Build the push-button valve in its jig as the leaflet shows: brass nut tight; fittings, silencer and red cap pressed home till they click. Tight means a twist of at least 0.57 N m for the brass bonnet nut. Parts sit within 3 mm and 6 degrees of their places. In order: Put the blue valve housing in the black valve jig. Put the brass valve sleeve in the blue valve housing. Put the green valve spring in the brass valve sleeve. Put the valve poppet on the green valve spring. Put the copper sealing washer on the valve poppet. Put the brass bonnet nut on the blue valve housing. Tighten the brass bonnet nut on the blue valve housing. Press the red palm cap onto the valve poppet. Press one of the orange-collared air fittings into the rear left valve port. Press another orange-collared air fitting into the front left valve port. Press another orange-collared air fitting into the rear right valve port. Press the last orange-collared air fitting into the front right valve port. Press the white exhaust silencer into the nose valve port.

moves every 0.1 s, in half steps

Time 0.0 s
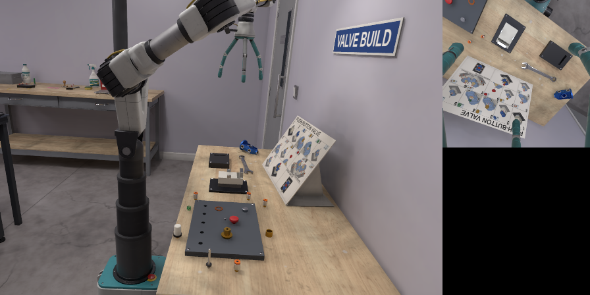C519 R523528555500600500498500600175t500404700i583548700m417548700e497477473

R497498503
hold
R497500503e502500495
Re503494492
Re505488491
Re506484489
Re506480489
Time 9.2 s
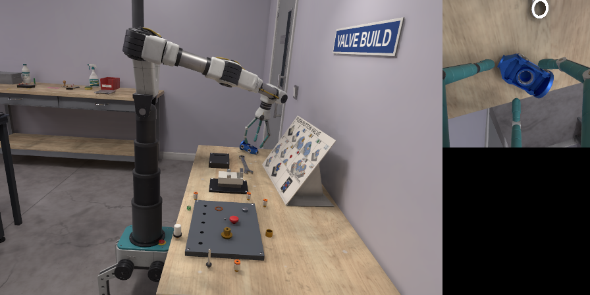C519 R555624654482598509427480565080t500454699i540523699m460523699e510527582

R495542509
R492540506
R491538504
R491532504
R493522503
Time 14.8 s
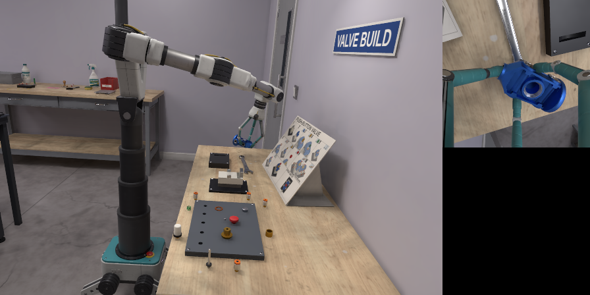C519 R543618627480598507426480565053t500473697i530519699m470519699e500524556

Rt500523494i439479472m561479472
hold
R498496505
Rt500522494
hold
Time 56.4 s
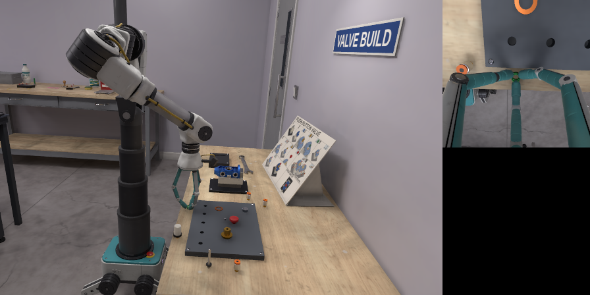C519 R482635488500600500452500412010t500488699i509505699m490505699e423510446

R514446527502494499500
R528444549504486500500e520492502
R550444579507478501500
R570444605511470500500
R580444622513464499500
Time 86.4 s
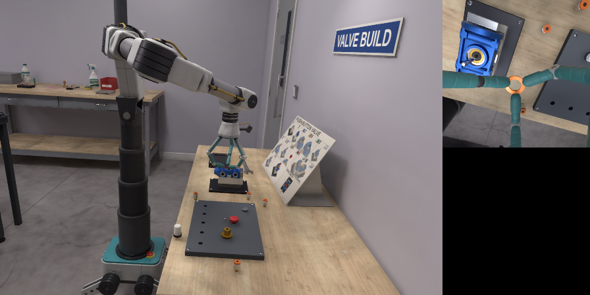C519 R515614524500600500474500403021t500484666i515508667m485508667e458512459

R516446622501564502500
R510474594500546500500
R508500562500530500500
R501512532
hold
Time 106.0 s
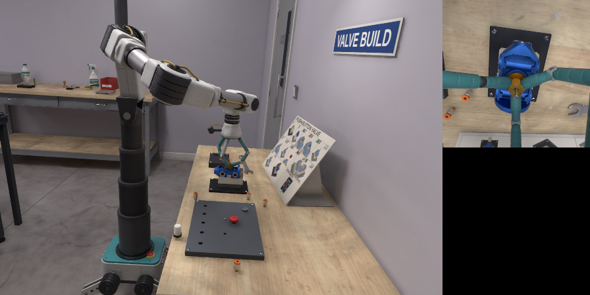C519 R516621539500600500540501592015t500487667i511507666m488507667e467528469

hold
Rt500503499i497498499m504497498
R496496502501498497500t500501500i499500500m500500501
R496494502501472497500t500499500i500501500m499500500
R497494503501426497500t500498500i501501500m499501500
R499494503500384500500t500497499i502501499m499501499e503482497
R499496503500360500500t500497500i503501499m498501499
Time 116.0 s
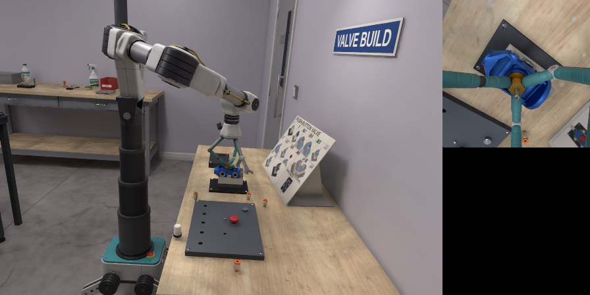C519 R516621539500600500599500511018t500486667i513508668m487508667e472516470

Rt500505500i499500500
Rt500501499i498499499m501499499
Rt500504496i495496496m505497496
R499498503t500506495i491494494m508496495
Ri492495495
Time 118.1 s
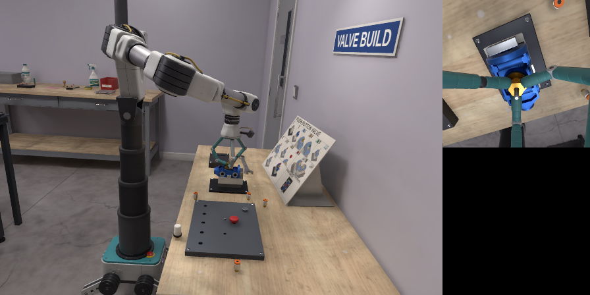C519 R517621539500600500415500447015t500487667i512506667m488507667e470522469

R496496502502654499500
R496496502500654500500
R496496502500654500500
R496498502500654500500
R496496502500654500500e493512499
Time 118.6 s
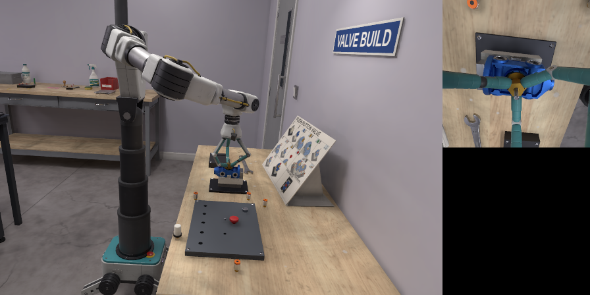C519 R517622539500600500414500551015t500487666i512507667m488507667e468524469

R497496503500654500500
R497496503500654500500
R497498503500654500500
R497498503500654500500t500507497i491496495m508494495
R497496503500646500500e493510499
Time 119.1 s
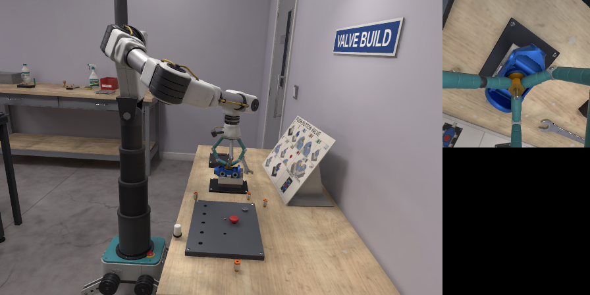C519 R516622539500600501506499600015t500487667i512507667m488507667e467528469

R497496503500606500500
hold
hold
hold
hold
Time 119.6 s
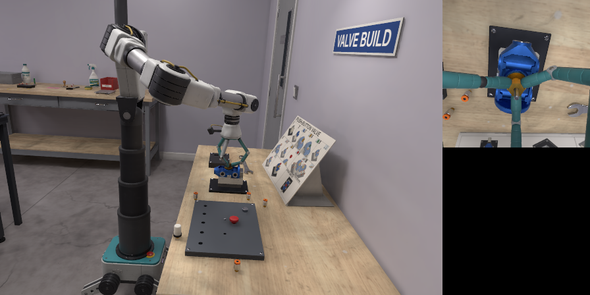C519 R516622539500600501540499592015t500487667i512507667m488507667e466528469

hold
R497496503497500499500t500503498i495498498m504497498
R497494503497492499500t500499500i499500500m501500500
R497492503497452499500i501500500m499500500
R497492503498406501500t500499500i502501500m499501500
R498494501498370501500t500498499m499501499
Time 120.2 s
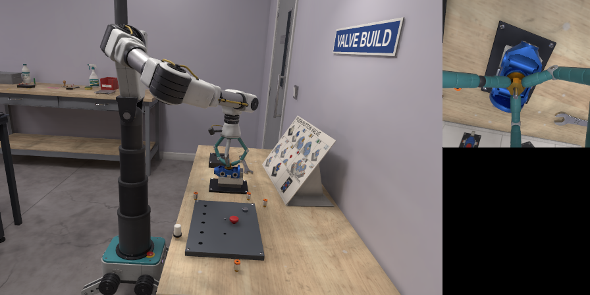C519 R516621540500600500510500600019t500484667i513508667m486507668e467528469

R498496501498354501500t500498499i502501499m498502499e502482495
R498498501500350500500t500497499i503502499m497503499
R499498503500348500500t500497500
R497498503500348500500i502501501m499501501
R497498503498346501500t500499501e503484497
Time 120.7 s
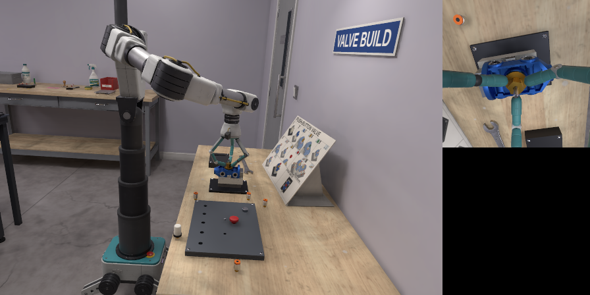C519 R516621540500600500417500556027t500480667i517510667m483510667e468525469

R498498501498346501500
R498498501500346500500
R498498501500346500500
R498496501500346500500e504482498
R497496503500346500500
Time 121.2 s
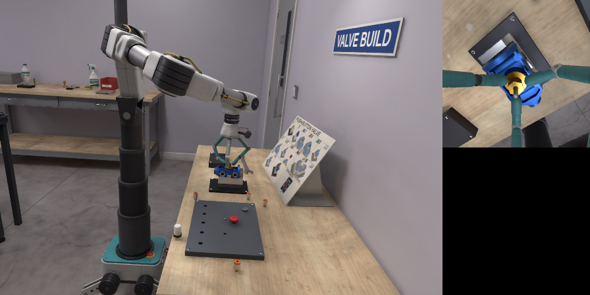C519 R516621539500600500412500452027t500480667i517510668m483510668e469522469

R497496503500348500500
R497498503500348500500
R498498501500346500500
R498498501498346501500e501488497
R498498501498346501500
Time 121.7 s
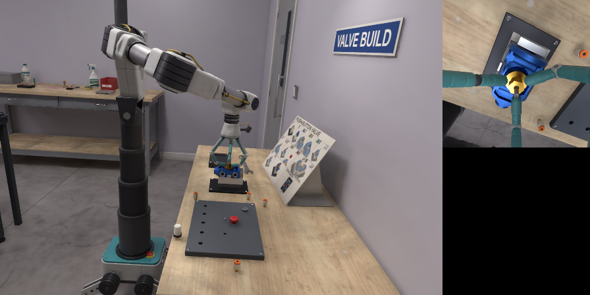C519 R516621539500600499501499400027t500480667i517510668m483510668e470519469

R499498503500346500500
R499498503500346500500e501484497
R499498503500346500500
R497498503498348501500
R497500503498348501500
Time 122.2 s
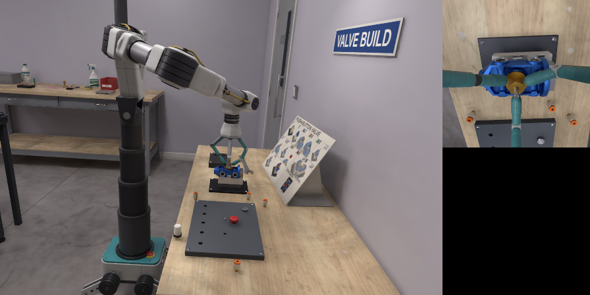C519 R516621539500600499589499455027t500480667i517510668m483510668e472517470

R497500503500354500500t500503500i497499500m502498500
R496502502500394500500t500505500i496498500m504497500
Rt500505500i496497500m504497500
R498498501t500505500i496497500m504498500
Rt500505500i496497500m501500500
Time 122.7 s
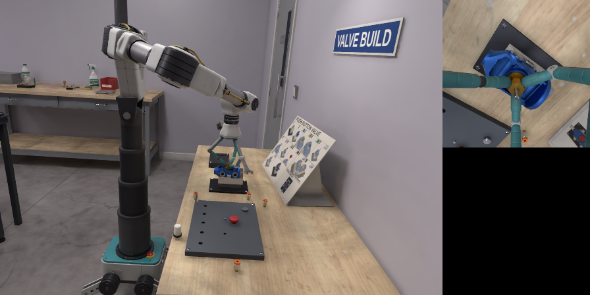C519 R516621539501600500599499510017t500486668i513507668m487507668e472516470

Rt500501499i499500499m501500499
Rt500503497i496498497m505497497
Rt500505496i493496495m508496495
Rm507496496
Rm506497497
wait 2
R497496503500546500500i493496496m507496497e499496498
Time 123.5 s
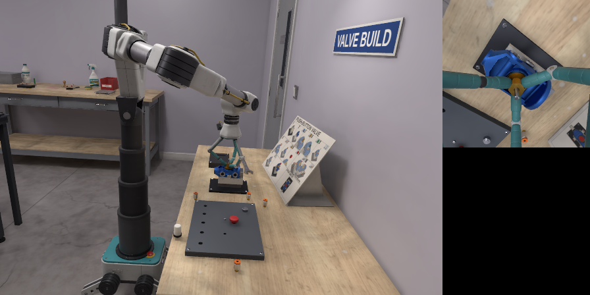C519 R516622539501600500599499510015t500487667i512507667m488507667e472516470

R497496503500594500500t500505497
R497496503500632500500i492496496
R497496503500646500500t500506497
R499498503500650500500i491496495m508495496
R498498501502652499500t500507496i490495494m508495495
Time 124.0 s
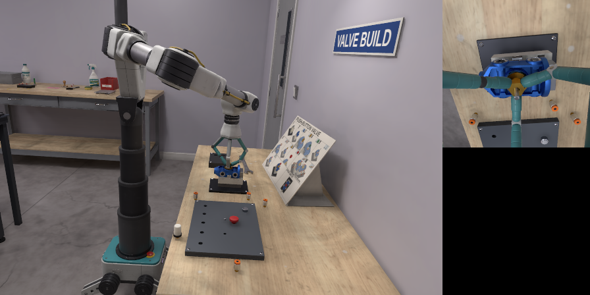C519 R516622539500600499575500434015t500487667i513507667m488507667e472518470

R498498501501652497500e490508493
R496498502499652498500
R496498502500652500500i490496495
R496496502500652500500
R496496502502652499500
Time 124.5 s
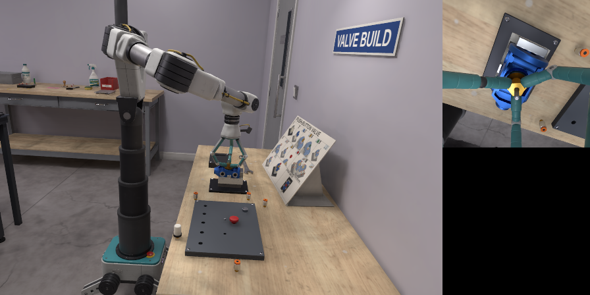C519 R517622540500600499477499403015t500487666i513506667m488507667e471520470

R496496502501652497500e491510495
R496498502499652498500
R496498502500652500500
R496498502502652499500
R496496502502652499500
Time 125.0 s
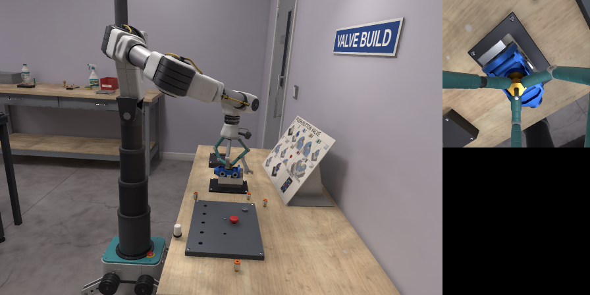C519 R517622539500600500403500474015t500487666i513506667m488507667e469523469

R496496502499652498500e491510495
R496496502499644498500
R497498503499604498500
R496498502500558500500i489497494m508494495
hold
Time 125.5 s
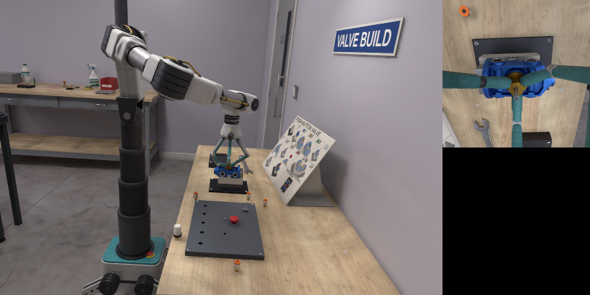C519 R517622539500600499417500556015t500487667i514505667m488508667e468525469

hold
hold
Ri488499495m507492496
R496496502t500504498i494499497m504496498
R496494502t500499500i500499500m501500500
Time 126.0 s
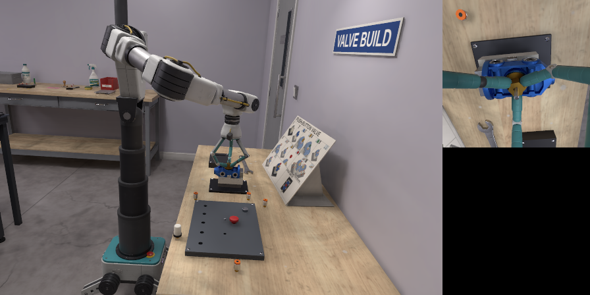C519 R517622539500600500419500559016t500486667i514505667m488508667e468525469

R496494502499492498500i501500500m499501500
R496494502500476496500t500499500i502501500m498501500
R497496503499462494500t500498500i502502500m498501500
R497500503499452494500t500498500i503502500m498501500
R497502503500458496500t500497500m497502500
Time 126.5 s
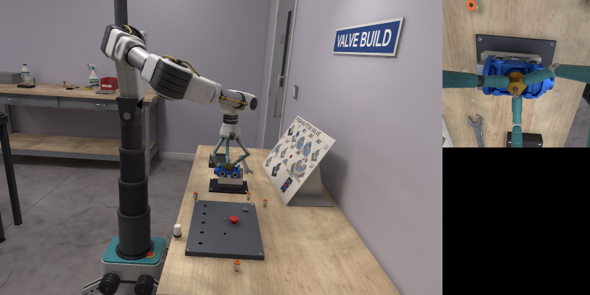C519 R516621539502600500409502541023t500483667i517507667m486510667e468524469

R497504503i502501500m498501500
R499502503499488498500t500504500i495500500m504497500
Rm504497500
Rt500505500i495499500m504497500
Rt500499500i496498500m500499500
Rt500505497i494497497m505496497
Rt500515491i484491489m516490489
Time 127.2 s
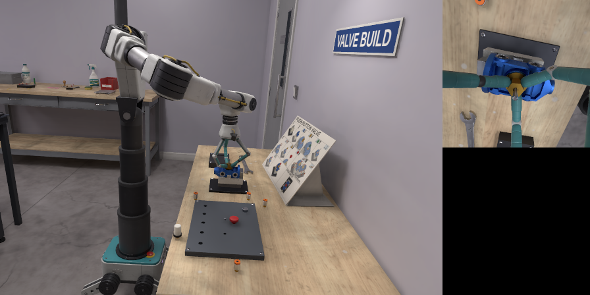C519 R517622539503600500406503533016t500485667i512507668m488507667e468524468

Rt500519487i480488485m521488485
Rt500517488m520488486
hold
Rt500517490i480488486m520488487
Rm521487486
Rt500517489i479487485
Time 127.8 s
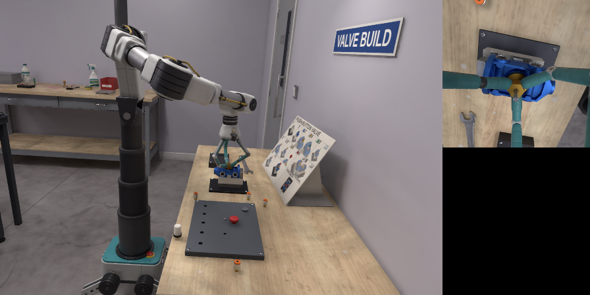C519 R517622540503600500406503533013t500488665i511507666m489507666e468525469

Rt500518489i478486485m522487485
Rt500518488i478486484
Rt500519488i477486483m523486484
hold
R496498502t500520487i476485482m524486483
R496500502m525485482
R496504502t500520486i475484481
R496506502t500521486m526485482
R496508502500508500500t500522485i473484480m527484481
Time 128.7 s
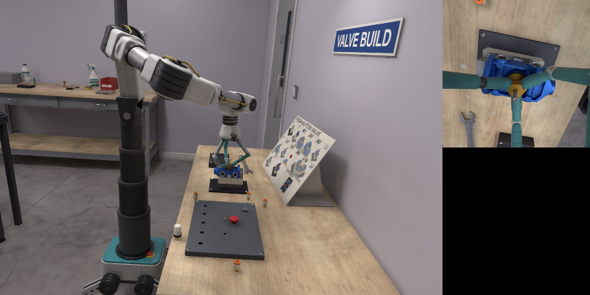C519 R517623540503600500406503533013t500488665i511507665m489507665e468525469

R496508502500520500500
R498506501500532500500
R498506501502540499500
R496506502502544499500
R496508500502546499500
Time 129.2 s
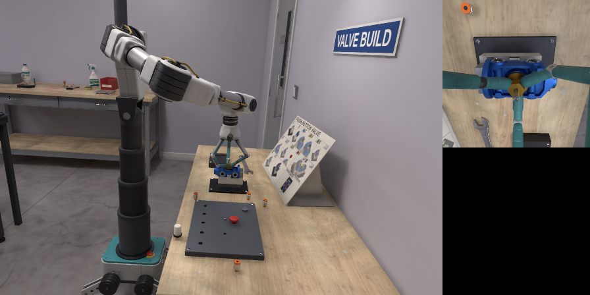C519 R517623540503600500416502554014t500488665i513505665m491509665e467526469

R496508500500546500500
R495508498500546500500
R495508498500546500500i470488480m523481482
R495508498500546500500
R492508497499546498500i468490480m521480482
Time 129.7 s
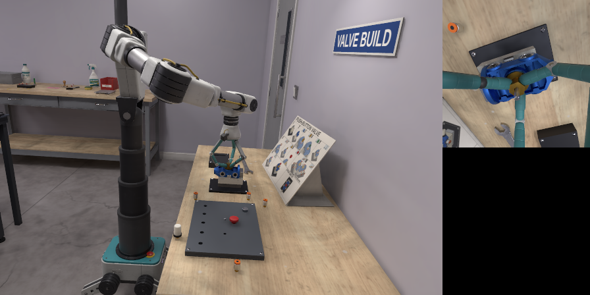C519 R517623540503600500437502578014t500488665i516503665m494510665e467527469

R492508497501546497500
R492508497501546497500i467491480m520479482
R490508498502546499500
R490508498500546500500
R490510498500548500500i467492480m519477482
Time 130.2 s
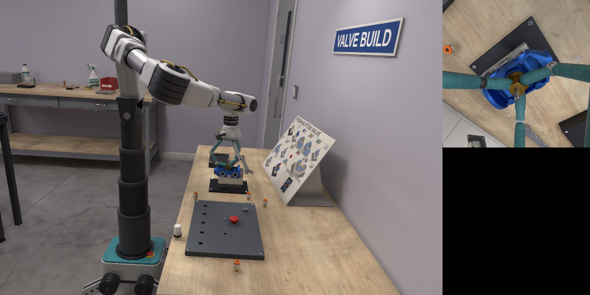C519 R517623540503600500464501593014t500488665i516503665m494510665e466528469

R490510498500540500500
R488510499499526498500i466493480
R489510500499514498500
Rt500521486i465494480m518476482
hold
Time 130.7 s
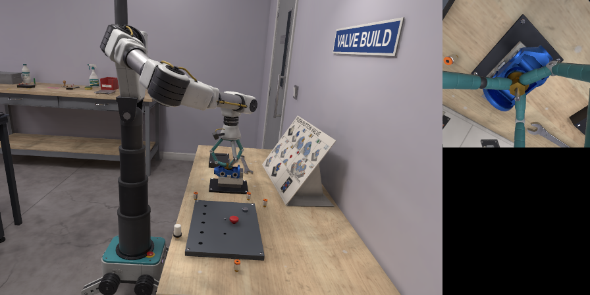C519 R517623540503600500477500597014t500488665i516503665m494510665e466529468

hold
Ri464495480m518475482
R489508500497510499500
R489508500499518498500i464496480m517474482
R489510500499524498500
R489510500500526500500i464497479m517473481
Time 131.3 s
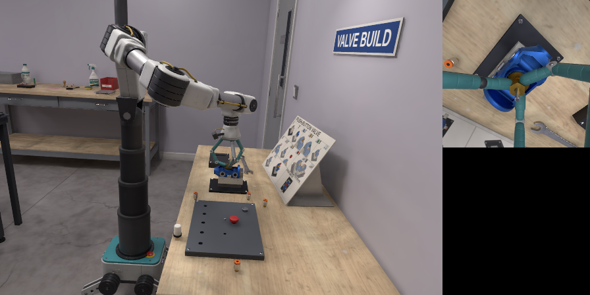C519 R517623540503600500483500599014t500488665i516503665m493510665e466529468

R489510500500520500500
hold
R489508500497508499500i463498479m517472481
hold
hold
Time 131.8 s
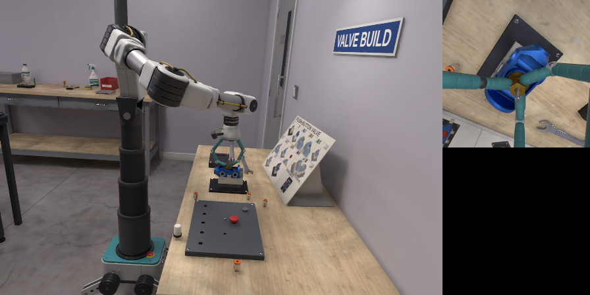C519 R517623539503600500490500600014t500488665i515503665m493510665e466530469

Ri462499479m517471481
R490510502499510498500
R490508502499518498500
R490508502499522498500m516470481
hold
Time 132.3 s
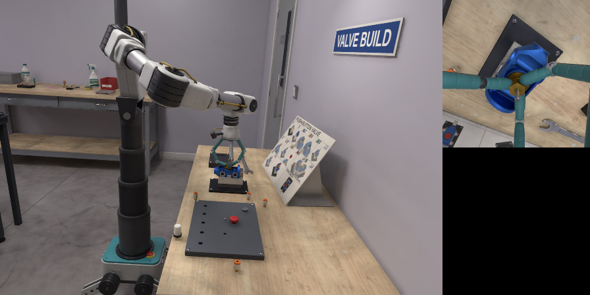C519 R517623539503600500496500600014t500488665i515503665m493510665e466530469

hold
R489508500
hold
hold
R489508500500510500500
R489510500500518500500
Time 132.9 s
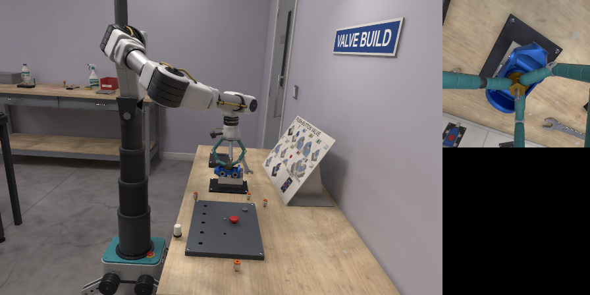C519 R517623540503600500499500600014t500488665i515503665m493510665e465530469

R489510500499522498500
hold
R489510500497512499500
hold
hold
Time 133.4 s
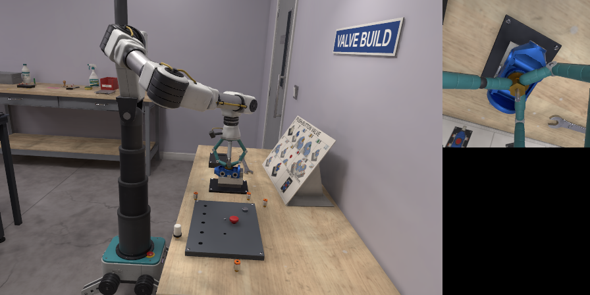C519 R517623540503600500507500600014t500488665i515503665m493510665e465531469

hold
R494498501499488498500t500511494i479497491m510484491
R489500500497474499500t500499500i499499501m501500501
R489500500497464499500i500500501m500500501
R489500500497462499500
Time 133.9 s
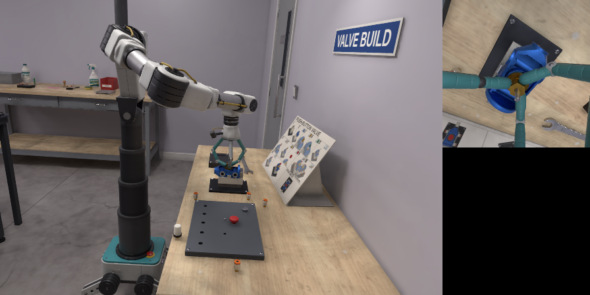C519 R517623540503600500495500600017t500486665i516503666m493512666e465530469

R489500500497472499500t500500499i500501500
R492500501t500499500i501501500m500499499
Rt500494500i504504500m493502499
Rt500493502i503505501m491501500
Rt500494502i502505501m490499500
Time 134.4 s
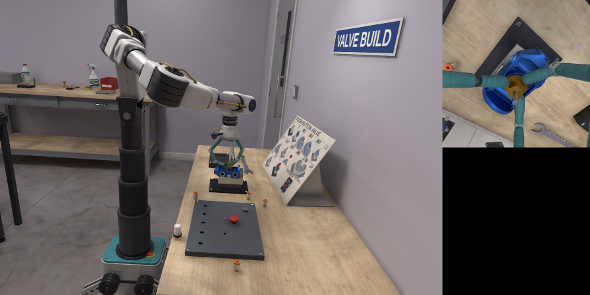C519 R516623539503600499483501599027t500480666i518507666m485513666e465530468

R499494503t500499502i500503501m496498501
R499476503i500502501
R499452503t500501500
R498428501i500501500
R496414502
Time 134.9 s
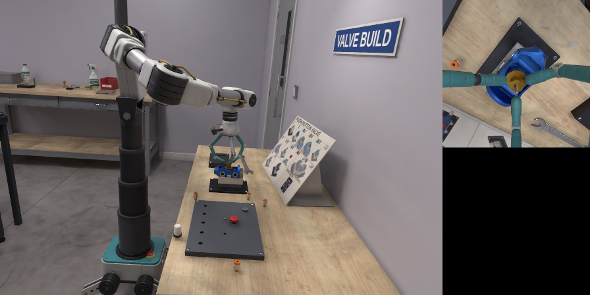C519 R516617539503600499483501599030t500479667i518510668m481511667e465528467

R496416502
R497424503
R497450503
hold
hold
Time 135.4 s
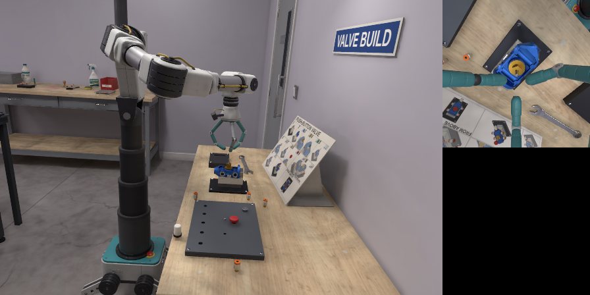C519 R516604539503600499483501599030t500479667i518510668m481511667e465523466

hold
hold
Rt500499501m500500501
Rt500491510i507504510m493504510
Rt500468526i527516526m474515526
Rt500443529i549529530m451528530
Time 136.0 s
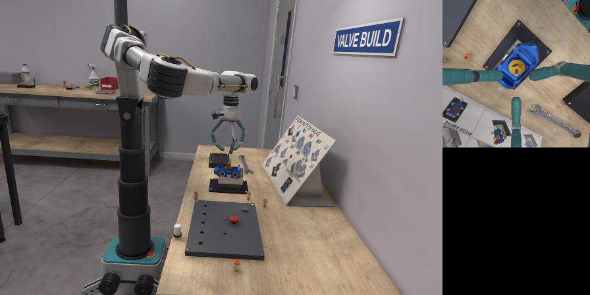C519 R516604539503600499483501599057t500465682i529517681m470517681e465523466

Rt500445518i553531518m447530518
Rt500468506m466519505
Rt500484500i514508500m486508500
Ri503502500m497502500
hold
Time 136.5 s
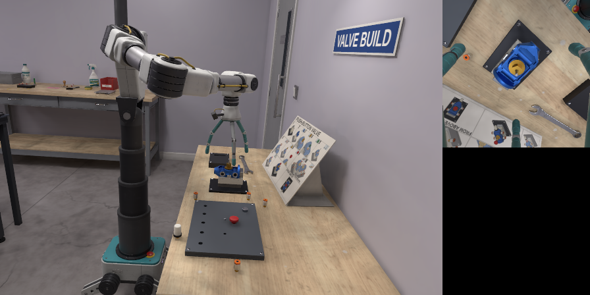C519 R516604539503600499483501599175t500405700i583548700m417548700e465523466

Rt500502500i498498500m502499500
R498498495500502500500t500509500i493496500m507496500
R499500487500504500500t500511500i490494500m510495500
R498500481500506500500t500511499i491495499m509495499
R499502478500508500500t500511499i491495499m509495499
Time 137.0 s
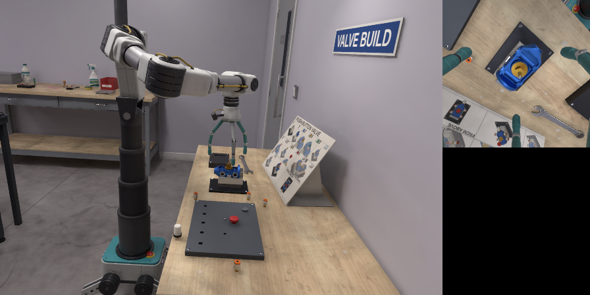C519 R516604537503600499485501599152t500418699i571541700m429541700e464523465

R500502476500510500500t500511500i490494500m510494500
R501504471500510500500t500513500i489494500m511494500
R500504465502512499500t500513500i489494500m511494500e473486479
R499504459502514499500t500512500i490494500m510494500e468490477
R500504454500516500500t500513500i489494500m511494500e468488477
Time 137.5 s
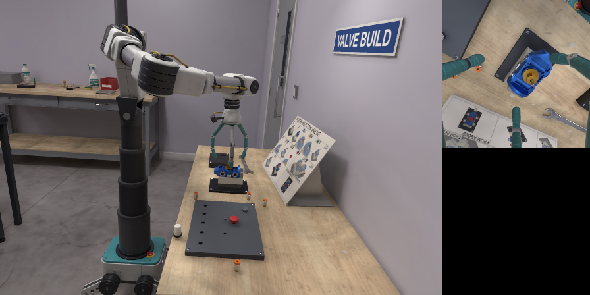C519 R517605530503600500494500600112t500439699i554532699m445532699e460522462

R499506452501516502500t500512500i489494500m511494500
R502508449501518502500t500512500i489494500m511494500
R501508447500518500500t500512500i490494500m510494500
R501508443500520500500t500512500i490494500m510494500
R501508443500520500500t500512500i490494500m510494500
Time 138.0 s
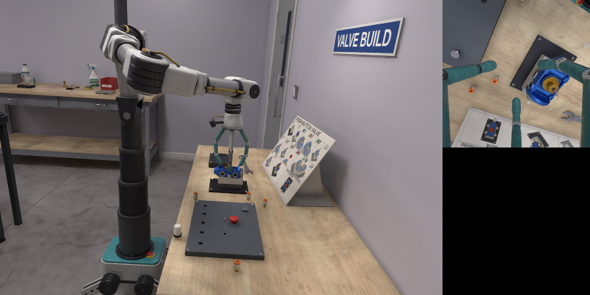C519 R517607519502600500507500600072t500460699i537522699m462522699e454520458

R501508443500522500500t500512500i490494500m510494500
R501508443500522500500t500511500i490494500m510494500
R501508443500522500500t500505500i491495500m509494500
R501508443500520500500t500503500i496497500m504497500
R501508443500520500500i499499500
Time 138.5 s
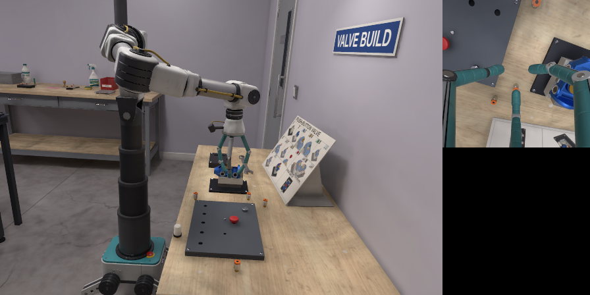C519 R518610506502600500522500598045t500472699i525514699m475514699e447519454

R501508443500522500500t500510498i491494497m509495497
R501508443500522500500t500501500i499499500m501499500
R503506442500522500500
R501506443500520500500t500495501
R500508441500520500500
